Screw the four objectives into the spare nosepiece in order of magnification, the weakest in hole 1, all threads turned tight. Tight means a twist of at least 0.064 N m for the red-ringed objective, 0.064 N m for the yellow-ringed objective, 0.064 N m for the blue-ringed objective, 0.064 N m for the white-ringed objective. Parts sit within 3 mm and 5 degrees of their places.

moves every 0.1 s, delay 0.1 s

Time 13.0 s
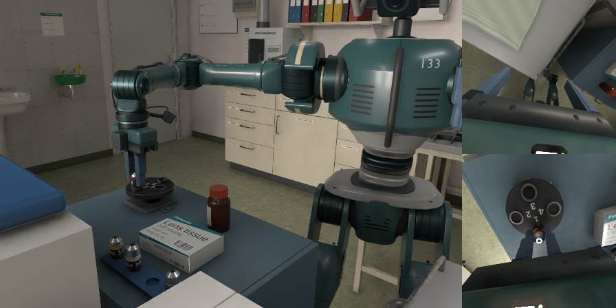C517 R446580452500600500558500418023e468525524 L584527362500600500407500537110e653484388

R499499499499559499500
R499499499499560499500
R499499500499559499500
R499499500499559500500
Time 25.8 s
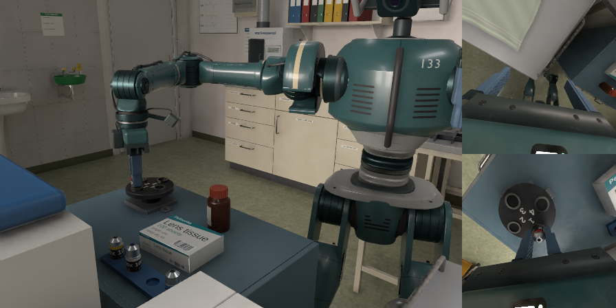C517 R445580452500600500517500401023e468523524 L584527362500600500407500537110e653484388

R500500500500559499495
R500500500499560499500
R500500500499560499500
R500500500499559499500
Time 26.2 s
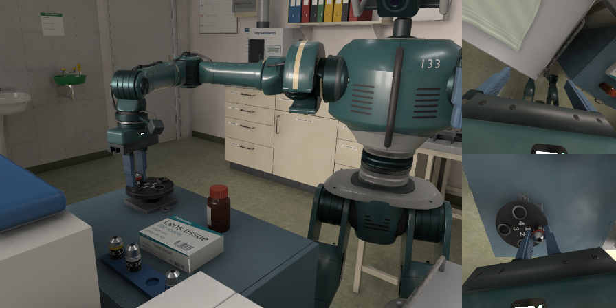C517 R445580452500600500433500426023e468523524 L584527362500600500407500537110e653484388

R500500500499559499500
R500500500500559499500
R500500500500559499500
R500500500499559499500
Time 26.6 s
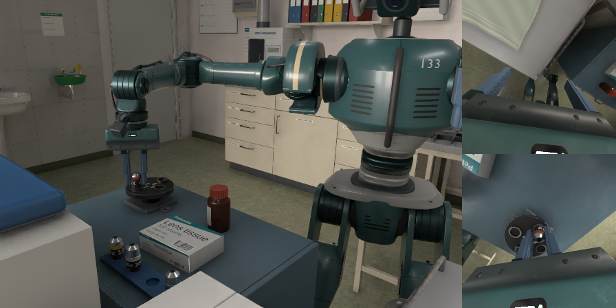C517 R445580452500600500400500505023e468523524 L584527362500600500407500537110e653484388

R500500500499559499500
R500500500500559499500
R500500500500559499500
R500500500499560499500
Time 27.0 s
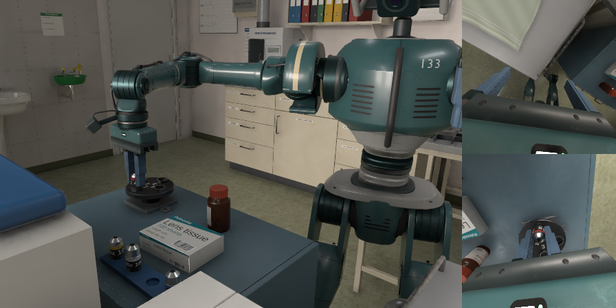C517 R445580452500600500442500581023e468523523 L584527362500600500407500537110e653484388

R500500500499560499500
R500499500499559499500
R500499500499559499500
R500499500499559499500
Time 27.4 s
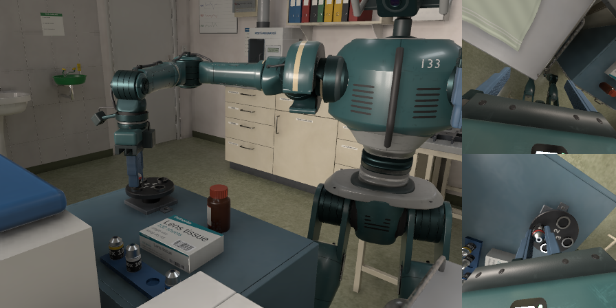C517 R445581452500600500528500596023e468524523 L584527362500600500407500537110e653484388

R500499500499559499500
R500499500499559499500
R500499500499555500500
R500499500499535500500
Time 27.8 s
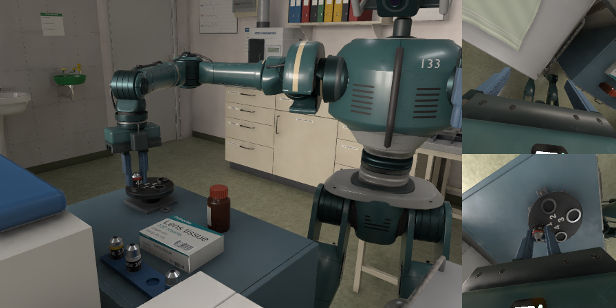C517 R445581452500600500591500541023e468523523 L584527362500600500407500537110e653484388

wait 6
R500498500
hold
hold
R500498500500498500510
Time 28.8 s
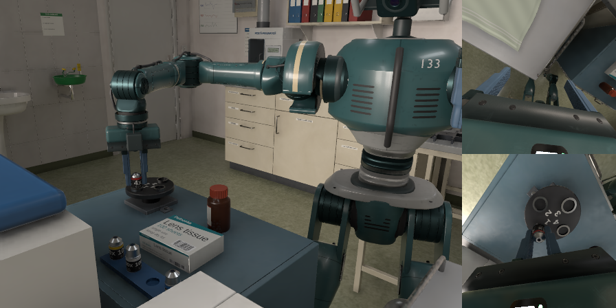C517 R445581452500600500595500531023e468523524 L584527362500600500407500537110e653484388

R500498500500491500508
R501500500500471501500
R500501500500452501500
R500500500500443500500
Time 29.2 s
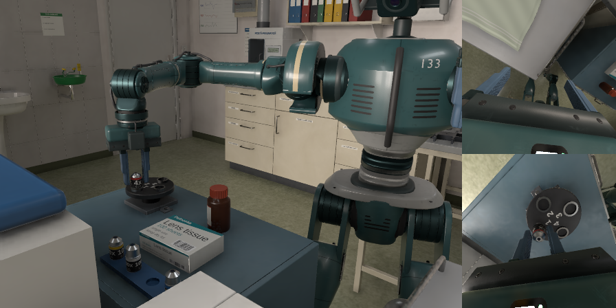C517 R445580452500600500581500558031e468523524 L584527362500600500407500537110e653484388

R500500500500441500500
R500501500500441501500
R500500500500441501500
R500500500501440501500
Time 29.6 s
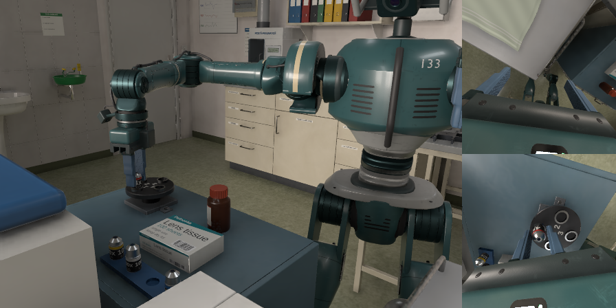C517 R445580452500600499506501600031e468523524 L584527362500600500407500537110e653484388

R500500500501440501500
R500500500500441501500
R500500500500441501500
R500500500501441501500
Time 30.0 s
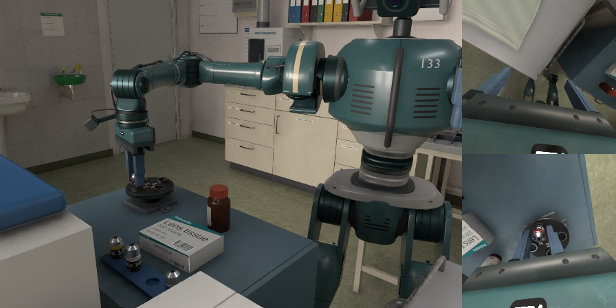C517 R445580452500600499426501567031e468523524 L584527362500600500407500537110e653484388

R500500500501441501500
R500500500500441501500
R500500500500441501500
R500500500501441501500
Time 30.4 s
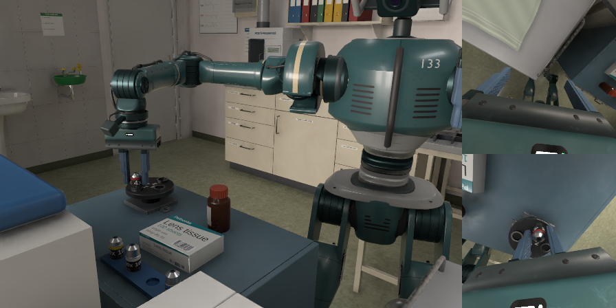C517 R445580452500600499401500483031e468523524 L584527362500600500407500537110e653484388

R500500500501441501500
R500500500500441501500
R500500500500441501500
R500500500501441501500
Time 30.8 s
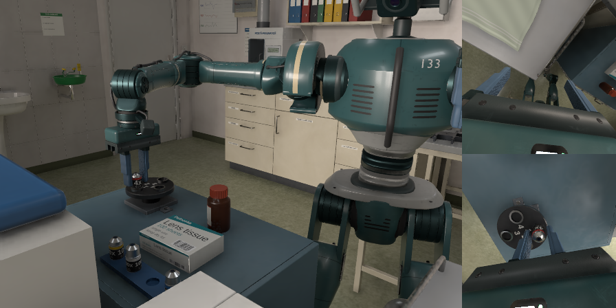C517 R445580452500600499451499413031e468523524 L584527362500600500407500537110e653484388

R500500500501440501500
R500500500500440501500
R500500500500445501500
R500500500500466500500
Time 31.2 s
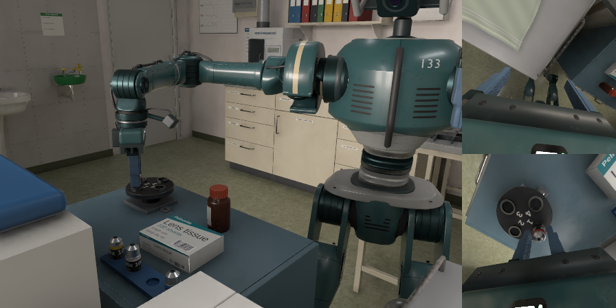C517 R445580452500600499538499407031e468523524 L584527362500600500407500537110e653484388

R500500500500488500500
hold
hold
hold
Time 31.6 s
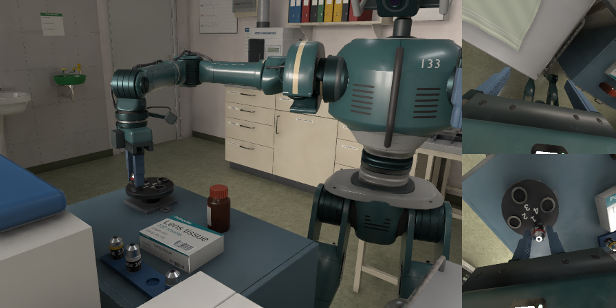C517 R445580452500600499556499417031e468523524 L584527362500600500407500537110e653484388

hold
R500501500
hold
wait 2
R500500500500503500489
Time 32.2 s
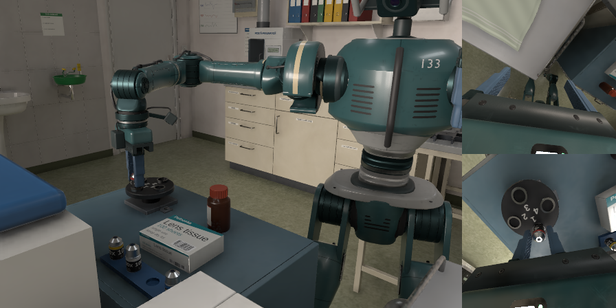C517 R445580452500600499555499417031e468523524 L584527362500600500407500537110e653484388

R500500500500509500500
R500500500500528499500
R500500500500548499500
R500500500500558499500
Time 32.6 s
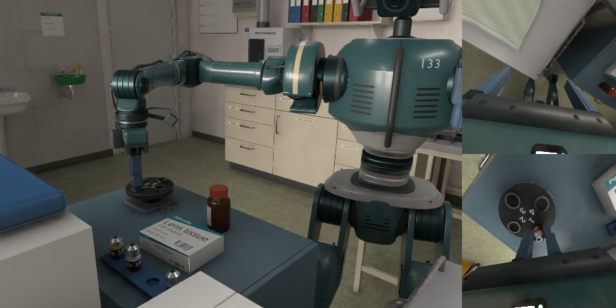C517 R445580452500600500517500401023e468523524 L584527362500600500407500537110e653484388

R500500500499559499495
R500500500499559499500
R500500500499559499500
R500500500499560499500
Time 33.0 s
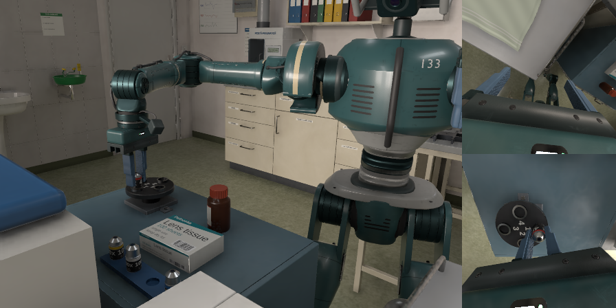C517 R445580452500600500434500425023e468523524 L584527362500600500407500537110e653484388

R500500500499560499500
R500500500499559499500
R500500500500559499500
R500500500500559499500
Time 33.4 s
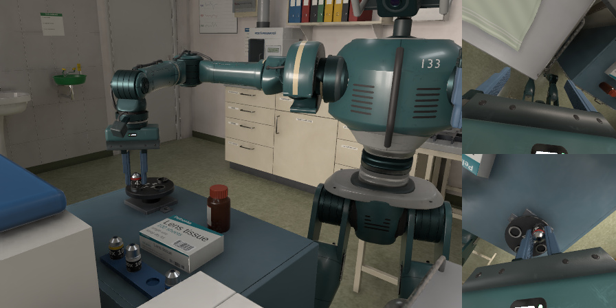C517 R445580452500600500400500506023e468523524 L584527362500600500407500537110e653484388

R500500500499559499500
R500500500499559499500
R500500500499559499500
R500500500499559499500
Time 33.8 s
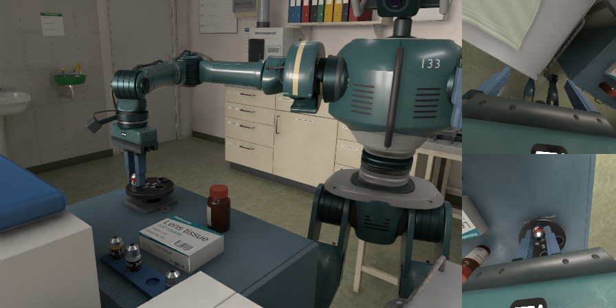C517 R445580452499600500442500581023e468523524 L584527362500600500407500537110e653484388

R500500500499559499500
R500500500499560499500
R500500500499560499500
R500500500499559499500
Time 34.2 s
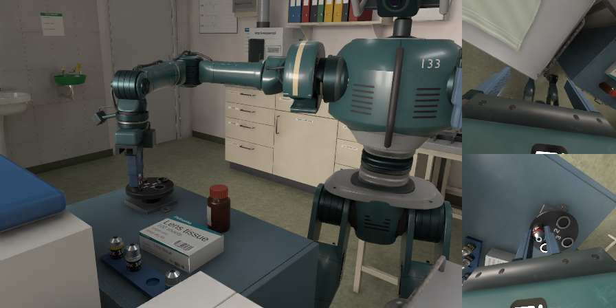C517 R445580452499600500528500596023e468523523 L584527362500600500407500537110e653484388

R500500500499559499500
R500500500498559499500
R500500500499555499500
R500500500499535500500
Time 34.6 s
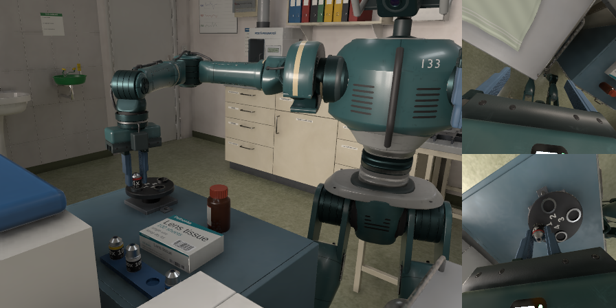C517 R445580452500600500591500540023e468523523 L584527362500600500407500537110e653484388

hold
R500500500500502500500
R500500500500500500500
hold
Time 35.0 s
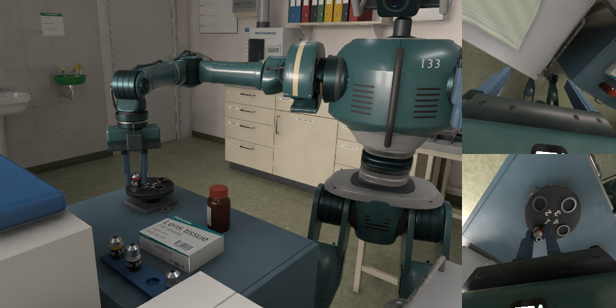C517 R445580452500600500595500530023e468523524 L584527362500600500407500537110e653484388

R500500500500499500510
R500500500500497500508
R500500500500491500500
R500500500500471500500
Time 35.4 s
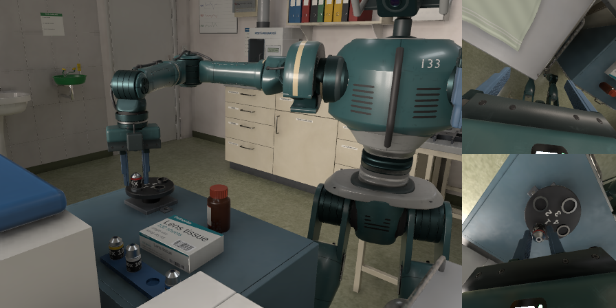C517 R445580452500600500593500536031e468523524 L584527362500600500407500537110e653484388

R500500500500452501500
R500500500500443501500
R500500500501441501500
R500500500501441501500
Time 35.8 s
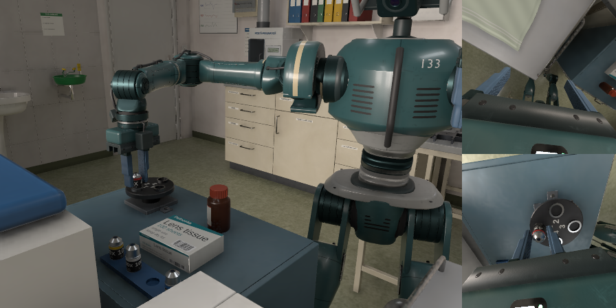C517 R445580452500600499539501592031e468523524 L584527362500600500407500537110e653484388

R500500500500441501500
R500500500500441501500
R500500501501441501500
R500500500501440501500
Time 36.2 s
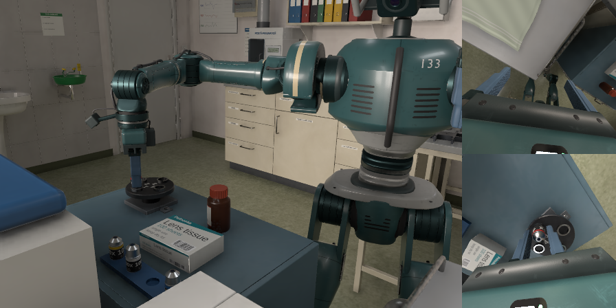C517 R445580452500600499452500588031e468522524 L584527362500600500407500537110e653484388

R500500500501441500500
R500500500501441500500
R500500500500441501500
R500500500500441501500
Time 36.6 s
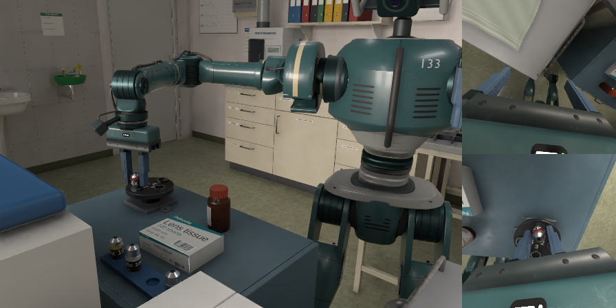C517 R445581452500600499401500517031e468522524 L584527362500600500407500537110e653484388

R500500500500441501500
R500500500500440501500
R500500500501441501500
R500499500501441501500
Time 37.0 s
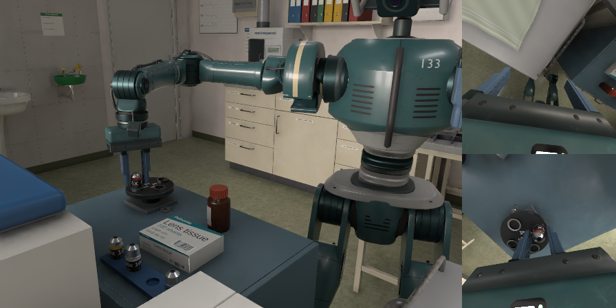C517 R445581452500600500425500434031e468522524 L584527362500600500407500537110e653484388

R500499500500441501500
R500500500500441501500
R500501500501441501500
R500500500501441501500
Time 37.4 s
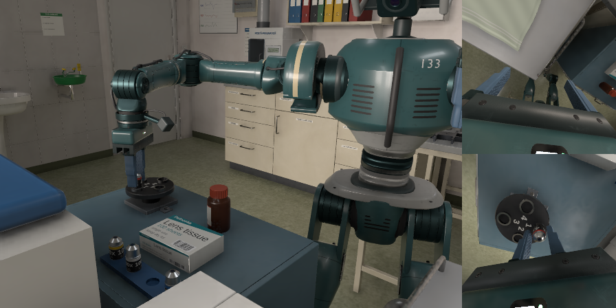C517 R445580452500600500505500400031e468522524 L584527362500600500407500537110e653484388

R500500500500445500500
R500500500500465500500
hold
hold
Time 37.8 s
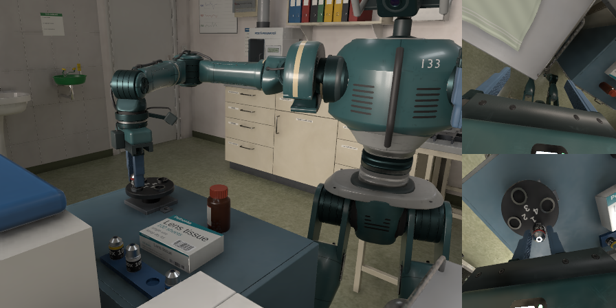C517 R445580452500600500555500417031e468522524 L584527362500600500407500537110e653484388

R500500500500500500500
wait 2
R500500500500503500489
R500500500500509500500
R500500500500527500500
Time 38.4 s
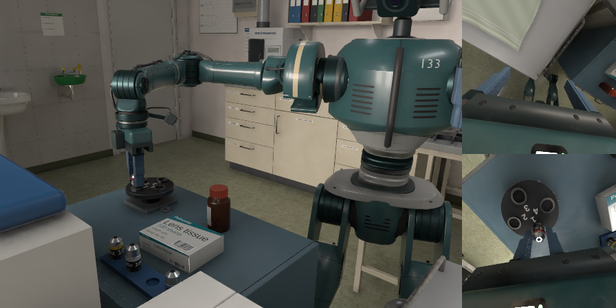C517 R445580452500600500550500414024e468522524 L584527362500600500407500537110e653484388

R500500500500546499500
R500500500499554499495
R500500500499556499500
R500500500500556499500
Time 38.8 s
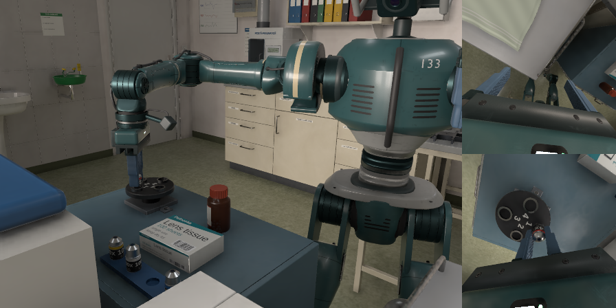C517 R445580452500600500477500403023e468522524 L584527362500600500407500537110e653484388

R500500500499555499500
R500500500499556499500
R500500500500556499500
R500500500500556499500
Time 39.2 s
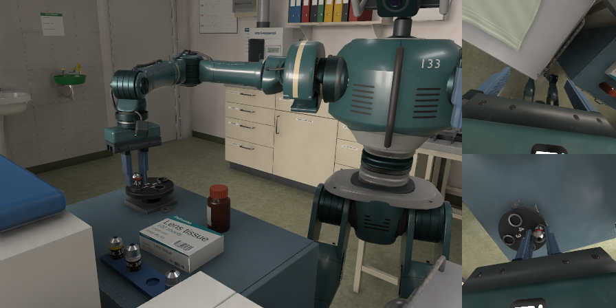C517 R445580452500600500412500453023e468522524 L584527362500600500407500537110e653484388

R500500500499556499500
R500500500499555499500
R500500500500555499500
R500500500500556499500
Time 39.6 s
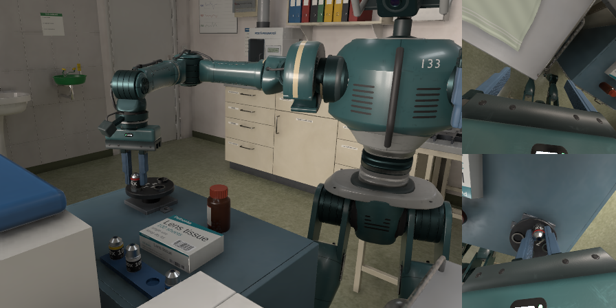C517 R445580452500600500406500534023e468522524 L584527362500600500407500537110e653484388

R500500500499556499500
R500500500499556499500
R500500500499556499500
R500500500499556499500
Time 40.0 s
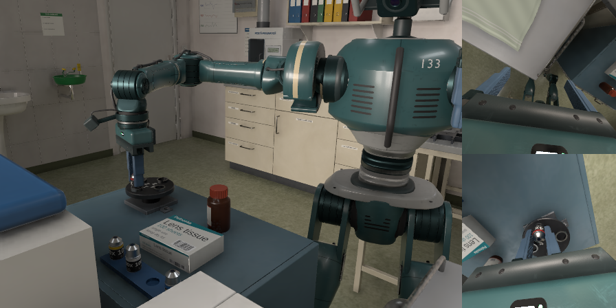C517 R445581452499600500464500593023e468522524 L584527362500600500407500537110e653484388

R500500500499556499500
R500500500499555499500
R500500500499555499500
R500500500499552499500
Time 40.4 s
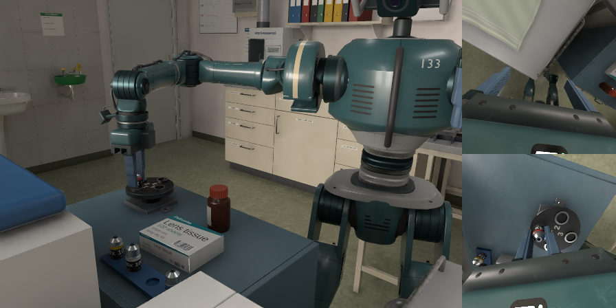C517 R445581452500600500545500589023e468523523 L584527362500600500407500537110e653484388

R500499500499548499500
R500499500499541499500
R500499500499534500500
R500499500499527500500
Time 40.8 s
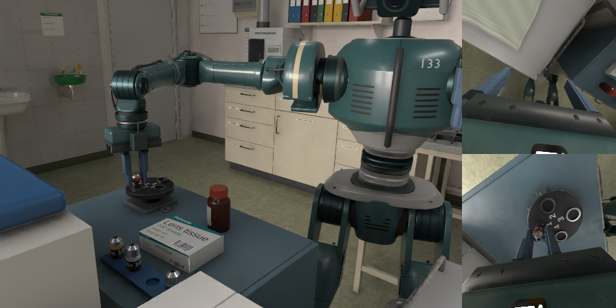C517 R445581452500600500589500546023e468522524 L584527362500600500407500537110e653484388

R500499500500521500500
R500499500500515500500
R500500500499510500500
hold
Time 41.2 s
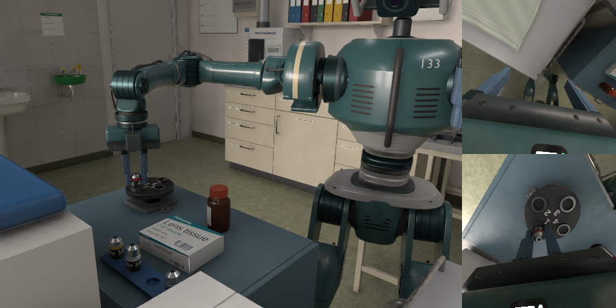C517 R445581452500600499597500523023e468522524 L584527362500600500407500537110e653484388

R500500500500502500500
hold
hold
R500500500500500500514
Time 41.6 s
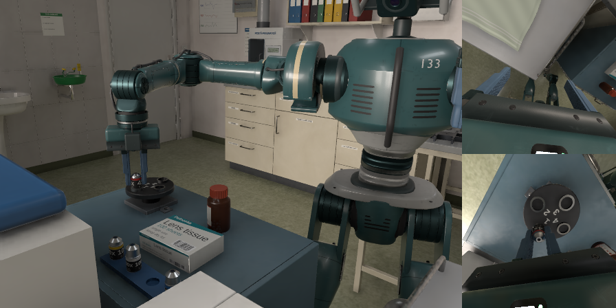C517 R445581452500600500598500522023e468522524 L584527362500600500407500537110e653484388

hold
hold
hold
R500498500
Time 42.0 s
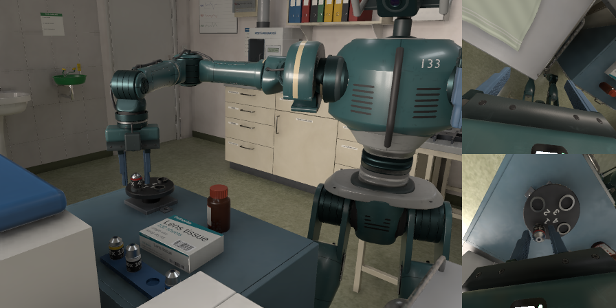C517 R445580452500600500598500522037e468522524 L584527362500600500407500537110e653484388

R500493500
R500486498500499500500
R501479491500494500500
R502477482500487500500
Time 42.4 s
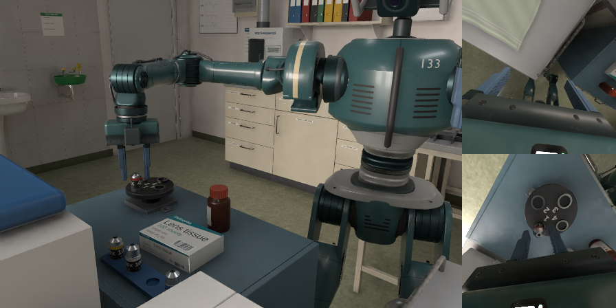C517 R446575450500600499597500526037e467525522 L584527362500600500407500537110e653484388

R501484472500472501500e493541464
R502492464500457501500e494534455
R503497461501450501500e496519456
R503498461501448501500e497505459
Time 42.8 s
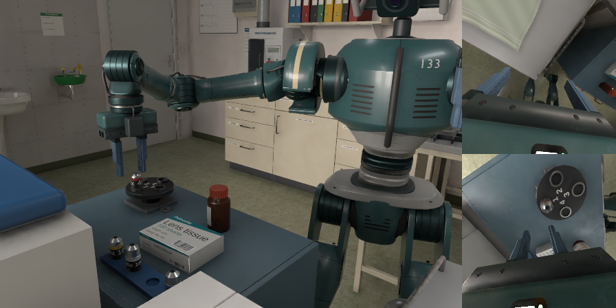C517 R446570435500600500567500574037e465539505 L584527362500600500407500537110e653484388

R502499461500448500500e498496463
R502499462500448500500e500496463
R502500462500448501500
R502502462500448501500
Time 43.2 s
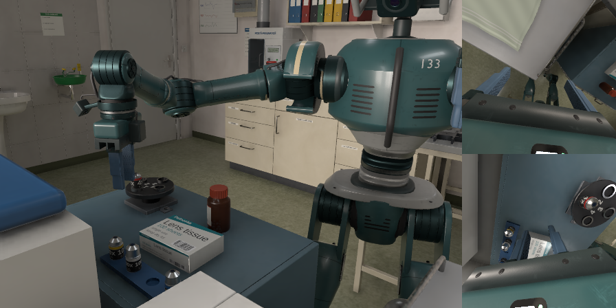C517 R447570418501600500494500600037e465538487 L584527362500600500407500537110e653484388

R502504461499448501500
R502506462499450501500
R502512466500455501500
R502518471500464501500
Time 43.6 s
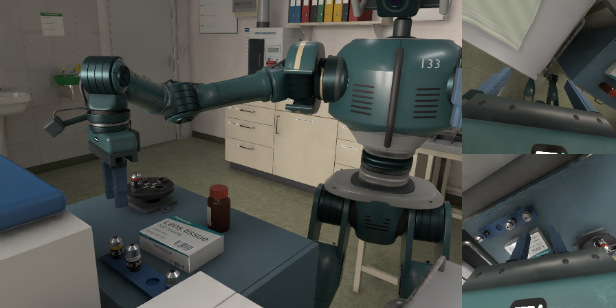C517 R448573402500600500428500570037e469538471 L584527362500600500407500537110e653484388

R501519482500478501500
R500515492
R500509498499498500500
hold
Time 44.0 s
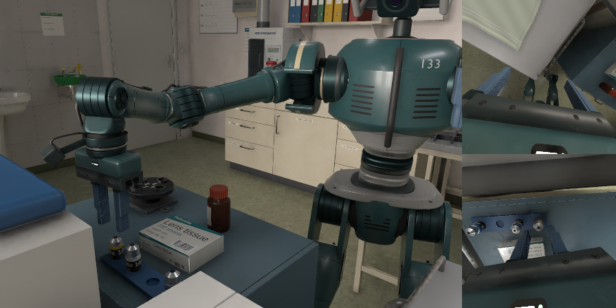C517 R449579397500600500416500554037e471539467 L584527362500600500407500537110e653484388

R500500501
hold
R500501500
R500506500
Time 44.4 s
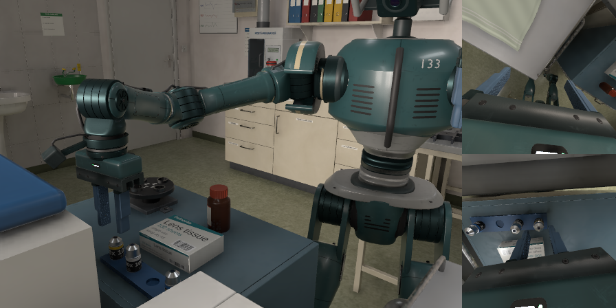C517 R449580397500600500416500554037e471540468 L584527362500600500407500537110e653484388

R500511500
R500517500
R500521500
R500519500
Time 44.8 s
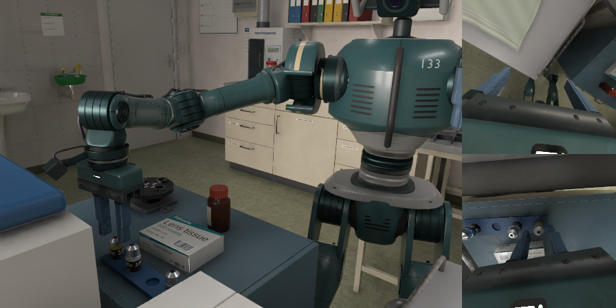C517 R449587397500600500416500554037e471543468 L584527362500600500407500537110e653484388

R500514500
R500511500
R500508500
R500505500
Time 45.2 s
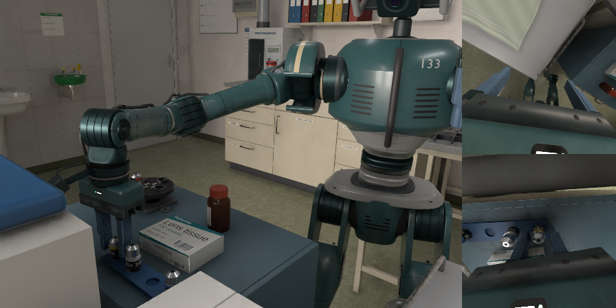C517 R449592397500600500416500554037e471545469 L584527362500600500407500537110e653484388

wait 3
R500499500500500500483
hold
R500500500
hold
hold
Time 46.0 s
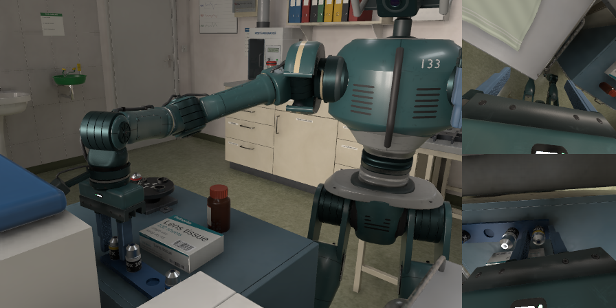C517 R449592397500600500416500554037e471545469 L584527362500600500407500537110e653484388

hold
hold
hold
R500497500500500500495
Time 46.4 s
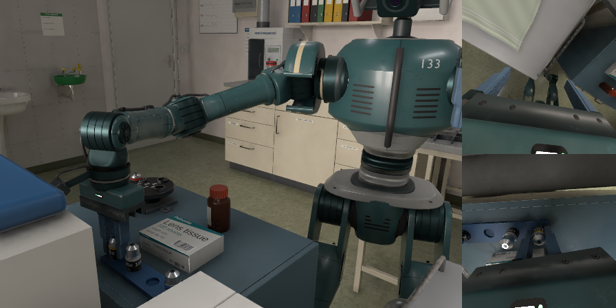C517 R449592397500600500416500554023e471545469 L584527362500600500407500537110e653484388

R500490500
R500480501500499500500e497489500
R500472502500495500500
R500464506500484500500
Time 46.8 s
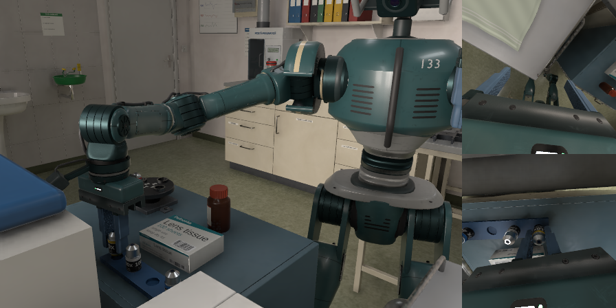C517 R449586398500600500415500553023e470541469 L584527362500600500407500537110e653484388

R500460513501467500500
R499463523501455501500
R498472531500450500500
R498482537500448500500
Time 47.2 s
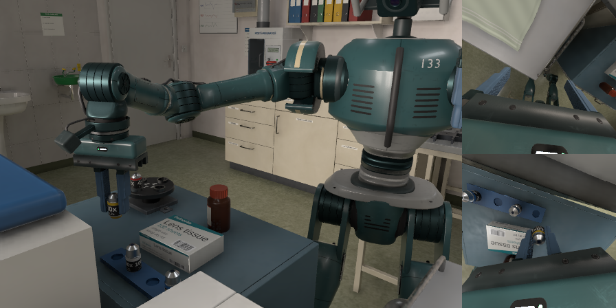C517 R449570405499600500400499502023e467535477 L584527362500600500407500537110e653484388

R498491541501447500500
R498496543501447500500
R497499543500447500500e495490545
R497500543500447500500
